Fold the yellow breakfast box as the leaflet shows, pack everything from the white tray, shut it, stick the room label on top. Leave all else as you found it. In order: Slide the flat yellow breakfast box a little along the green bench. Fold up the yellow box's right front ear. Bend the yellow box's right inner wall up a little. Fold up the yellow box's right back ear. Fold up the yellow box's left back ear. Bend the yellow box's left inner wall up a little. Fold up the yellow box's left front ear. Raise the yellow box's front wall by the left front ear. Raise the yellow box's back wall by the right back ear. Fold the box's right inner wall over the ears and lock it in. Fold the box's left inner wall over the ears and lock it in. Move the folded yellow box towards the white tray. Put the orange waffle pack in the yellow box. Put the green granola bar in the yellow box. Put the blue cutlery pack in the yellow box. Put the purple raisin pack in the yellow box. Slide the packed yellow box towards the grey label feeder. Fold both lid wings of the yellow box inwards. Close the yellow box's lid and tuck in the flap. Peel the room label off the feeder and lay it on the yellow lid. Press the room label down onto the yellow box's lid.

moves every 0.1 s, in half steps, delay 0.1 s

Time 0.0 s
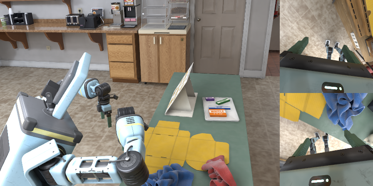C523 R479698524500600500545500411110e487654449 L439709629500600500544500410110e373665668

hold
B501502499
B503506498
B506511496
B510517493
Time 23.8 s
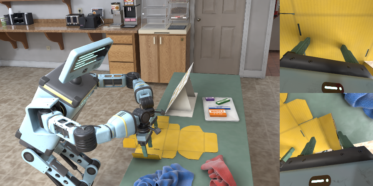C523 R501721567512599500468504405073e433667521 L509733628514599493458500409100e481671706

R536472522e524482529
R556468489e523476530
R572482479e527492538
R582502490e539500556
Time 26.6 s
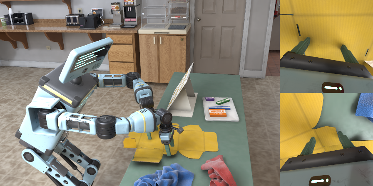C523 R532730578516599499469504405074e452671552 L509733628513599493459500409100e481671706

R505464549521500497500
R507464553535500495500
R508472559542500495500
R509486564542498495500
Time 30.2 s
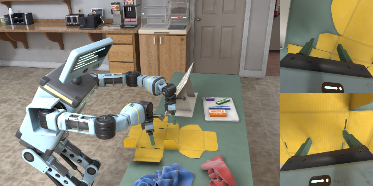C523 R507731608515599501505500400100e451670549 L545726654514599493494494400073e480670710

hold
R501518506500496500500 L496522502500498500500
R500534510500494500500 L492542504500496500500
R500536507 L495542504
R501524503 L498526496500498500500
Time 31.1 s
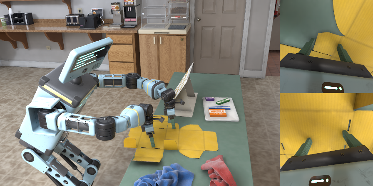C523 R507735610516599501508500400100e451672549 L543734652515599495496495400075e480674709

L498494482
L497484479
L495474475
L493470471
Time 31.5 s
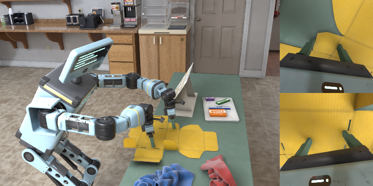C523 R507735609515599501507500400100e451672549 L544732652515599496496496400073e480673708

L492466466
L490464457492500504500
L491464450479500505500
L488466446466500508500
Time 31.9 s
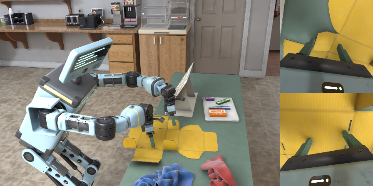C523 R507735609515599501507500400100e451672549 L543724648515599495496496400073e481669705

L488474439457500510500
L486488435456502508500
L490504440461504505500
R502522501 L492508448463508501500
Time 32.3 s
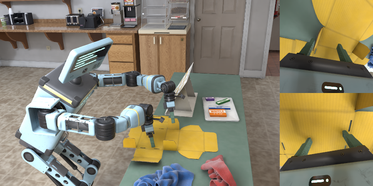C523 R507735609515599501507500400100e451672549 L541717637510595471496471404072e481670708

L491518450467512499500
L492526456472514498500
L493534464485510497500
L496538473495506497500
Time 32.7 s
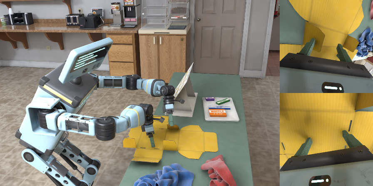C523 R507735609515599501507500400100e451672549 L538720627507585448489449415072e480678710

L498532484
L502516497503502499500
L506478523516500498500
L508444552528500498500
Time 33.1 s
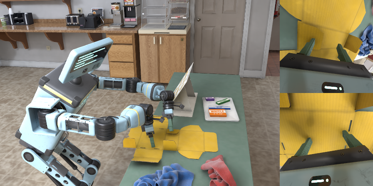C523 R507735609515599501507500400100e451672549 L537726623506585447485448416071e480681708

L505434567535500495500e503428514
L497448568535498495500
L490468575531496497500
L480488583526496501500
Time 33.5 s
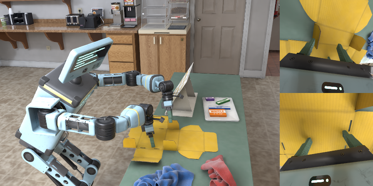C523 R507735609515599501507500400100e451672550 L537713636511594468484470406072e480668711

L473502593519494501500
L465512597513494502500
L462516602512492503500
L462518602512492503500
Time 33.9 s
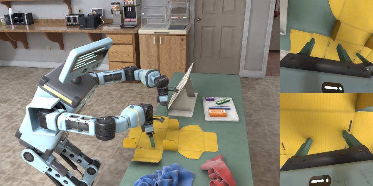C523 R507735609515599501507500400100e451672550 L531713656512598483488485402072e477665726

L462524598511492502500
L467534591508492503500
L476552574505494503500e470510555
L488564553505496503500e478516536
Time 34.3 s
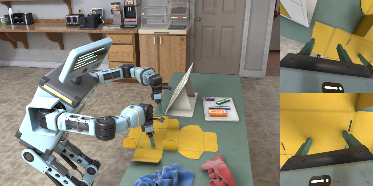C523 R507735609515599501507500400100e451672550 L523717677512599492494492400072e470667743

L496546527
hold
hold
L503502499
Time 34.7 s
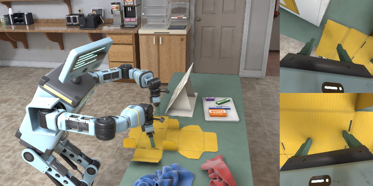C523 R507735609515599501507500400100e451672550 L521726684511599494496494400072e467669748

hold
hold
L504502501
L506502502
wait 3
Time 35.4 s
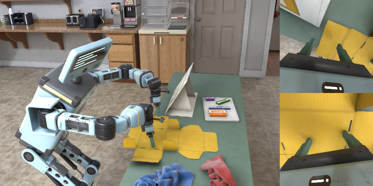C523 R507735609515599501507500400100e451672550 L522726684511599494496494400072e467669748

L506524492500502500500
R503520502 L510544485500504500500
L508544488
L504528491
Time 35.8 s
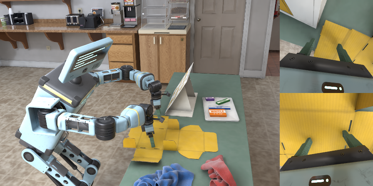C523 R507735609515599501507500400100e451672550 L523732682511599494494494400072e468671746

L498516482
L496508471
L498508472
L499506480
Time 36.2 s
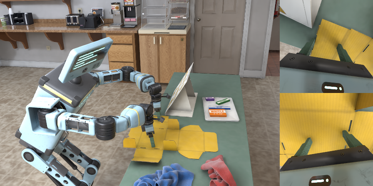C523 R507735609515599501508500400100e451672550 L522734680511599496495496400073e470673744

L499496480
L499482477
L496470473
R501520503 L498462472
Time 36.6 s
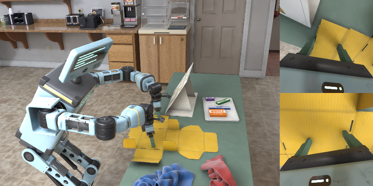C523 R507735609515599501508500400099e451672549 L522731679511599496495496400073e470672743

L496460466
L494458459
L492462448
L490468440
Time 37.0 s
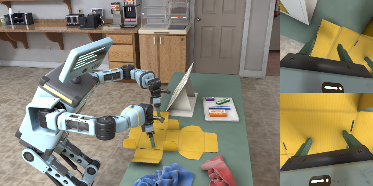C523 R507735609515599501508500400100e451672549 L522722675512599497495497400073e471668741

L489480432e515488467
L485490434e514490469
L463490465e498490503
L437486503
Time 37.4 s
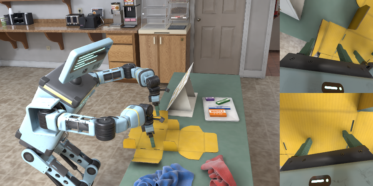C523 R507735609516599502508500400100e451673549 L519714663512599496494497400072e475664733

R500520500499500502500 L422492519
L414502512
L417522501
L425538497
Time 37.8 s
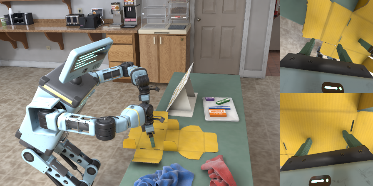C523 R507735609515599501508500400100e451672549 L501714666512599494494495400072e471663742

L444558493
L467570492
R501520503 L485548494
hold
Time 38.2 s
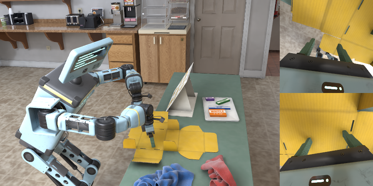C523 R507735609515599501508500400100e451672550 L490726665511599494494495400072e469669744

L500502500
hold
L503506499
L501522491
L498540484e508512484
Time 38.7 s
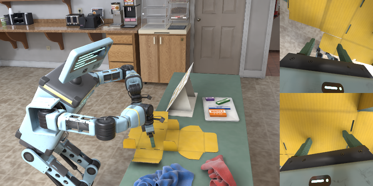C523 R507735609515599501508500400100e451672550 L490727665511599494494495400072e470670744

L498540484
L499528487
L498514482
L496506473
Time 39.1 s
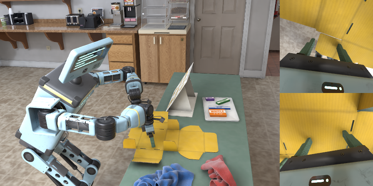C523 R507735609515599501508500400100e451672550 L489734661511599494494495400072e471672741

L497504479
L500500483
L500490483
L499480480
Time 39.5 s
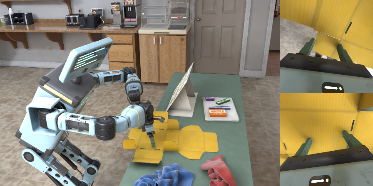C523 R507735609515599501508500400100e451672550 L489734660511599496495496400073e472673739

L500472478
L501468477
L500464471
L500464464491500499500
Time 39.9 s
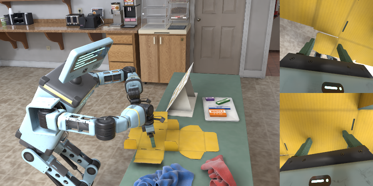C523 R508735609515599501508500400099e451672549 L488729658510599496495497400073e473670737

L499462466482500502500
L496458466469500506500
L494464462464500507500e488502528
L493474454462502506500
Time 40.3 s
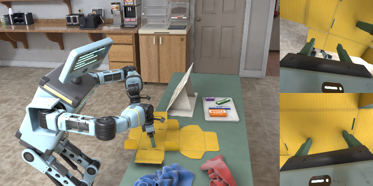C523 R508735609515599501508500400100e451672550 L487720650509598483495484401072e474669736

L492490451463506504500
L491508450467510502500
L489520452470512499500
L489526456475512498500
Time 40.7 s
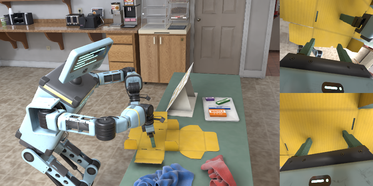C523 R508735609515599501508500400100e451672549 L485718640504591458492458409072e472673740

L491532467485510497500
L494536477494506498500
L497532486498502499500
L501516496501500498500
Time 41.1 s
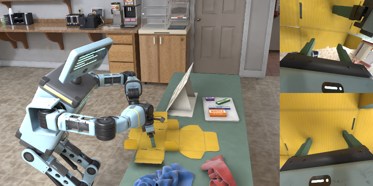C523 R508735609515599501508500400100e451672550 L482724632502585447485448416072e472680738

L505482521512500496500
L511452544526498491512
L513452552531494480500e504436505
L513470552529492469500
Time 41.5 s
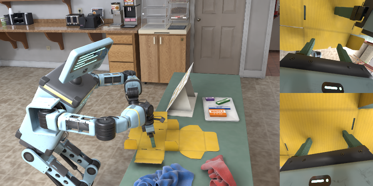C523 R508735609515599501508500400100e451672550 L483721636506589455483456412077e473676738

L512490550527490460500
L511506544525488452516
L508520534522490447500
L506530526518492445500
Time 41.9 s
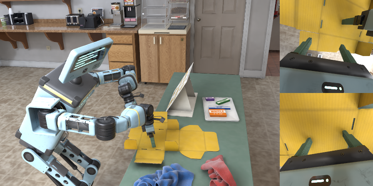C523 R508735609515599501508500400100e451672550 L486718646535590475481480404098e473668738

L504536522515494442500
L502536516510496446500
L500522507505498467500
L502508501502500487500
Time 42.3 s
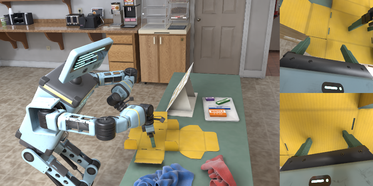C523 R508735609515599501508500400100e451672550 L486725651570570486482498402100e476674730

hold
hold
L502500501
hold
L503496507495498514497
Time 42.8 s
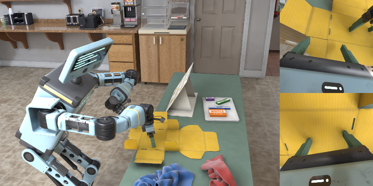C523 R508735609515599501508500400100e451672550 L486726651574566486482500402100e476675729

L502490518487496537500
L501486530481496553500
L500484532478496557497
L504494527476498556500
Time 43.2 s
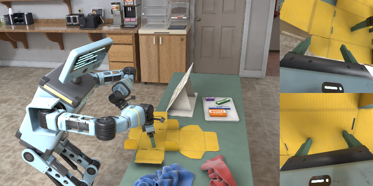C523 R508735609515599501508500400100e451672550 L486724655558580482485489402097e472672740

L509512523474500555497
L510524521473502554500
L510530517475504548497e469514539
L507536507479502534500e482518519
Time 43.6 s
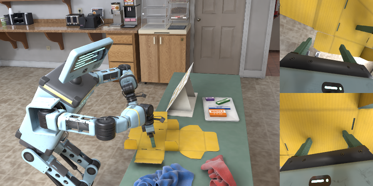C523 R508735609515599501508500400100e451672550 L487725660521592466495467406091e462672755

L502542497485500519497e492520509
L499536487493500507500
L500518478497500501497
L499496477
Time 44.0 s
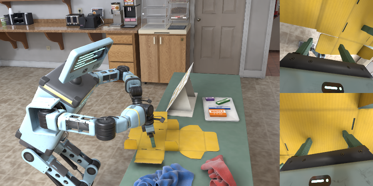C523 R508735609515599501508500400100e451672550 L488733660505590456500456410085e460676757

L498476484500500500497
L501464488
L499460480500500500497
L497462469
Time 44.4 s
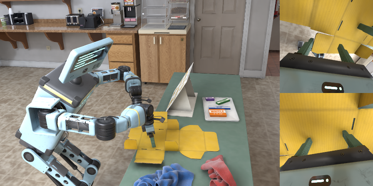C523 R508735609515599501508500400100e451672549 L488729657506590456500456410079e462674755

L497466462497500501497
L496470456
L495474451
L493482442500504500500e531486451
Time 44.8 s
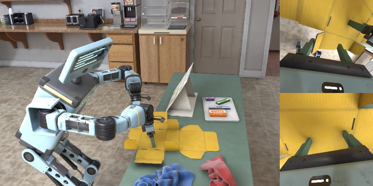C523 R508735609515599501508500400100e451672550 L487721649506589456500455410074e466672749

L492490437501508496500e532488447
L491502438495510494500e524502454
L490516447483512496500
L491528460481512496500
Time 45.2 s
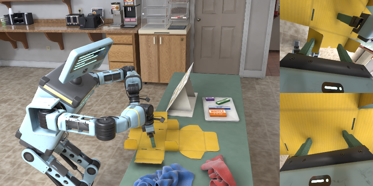C523 R508735609515599501508500400100e451672550 L484718636506589454495455411074e473670739

L493534471491508496500
L496534481497504498500
L501526488498502499500
L504500508507500497500
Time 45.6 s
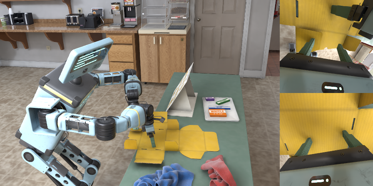C523 R508735609515599501508500400100e451672550 L482725629504585447488448416074e473676736

L506464533521498495500
L509450550528496488510
L510460553530494477500
L511482551531492465500e501450496
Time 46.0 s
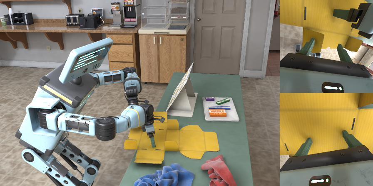C523 R508735609515599501508500400100e451672550 L483719635510590458487459410079e474670736

L509500547528490456500
L508514542525488449516
L507524532522490447500
L506532523518492445500
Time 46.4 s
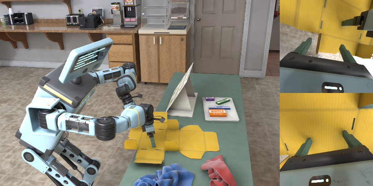C523 R508735609516599501508500400100e451672550 L485719645541589478485483403098e474663734

L502538518515494442500
L499528512509498455500
L499514504505500479500
hold
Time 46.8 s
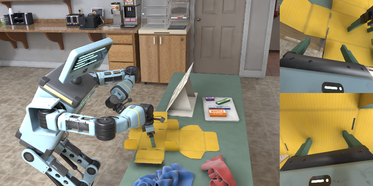C523 R508735609515599501508500400100e451672550 L486725649573568488485499401100e478668723

hold
hold
L502502501500500500500
L504504501500500500497
L517518500
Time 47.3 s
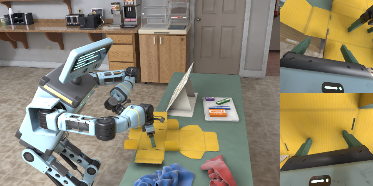C523 R508735609515599501508500400100e451672550 L486725649574566489485500401100e478668722

L533530498
L537532496500500500497
L531524497
L529506496
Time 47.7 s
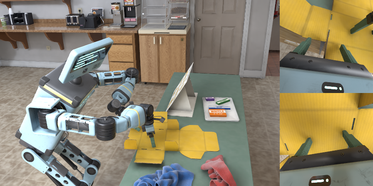C523 R508735609515599501508500400100e451672550 L491730649574566489486500401094e478670723

L531490497499500502500
L537484496500500507500
L541484497502500511500
L547486495503500517500
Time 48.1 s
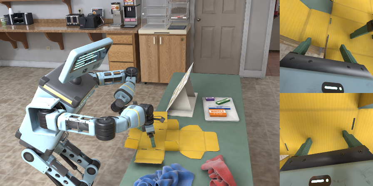C523 R508735609516599501508500400100e451672550 L497729648573567489485500401094e478669725

L552494494503498524500e497472508
L558502493504498527500
L558510493504500527500
L552524494503500531500
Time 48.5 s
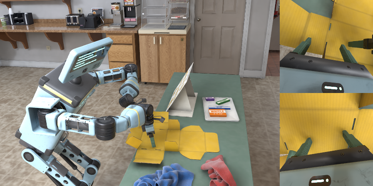C523 R508735609516599501507500400100e451672550 L506726647562578492486500401094e477663726

L547532495503500531500
L536538498502500528500
R498514499499498502460 L526542498502500526506
R506484487499500502460 L513544499502500518500
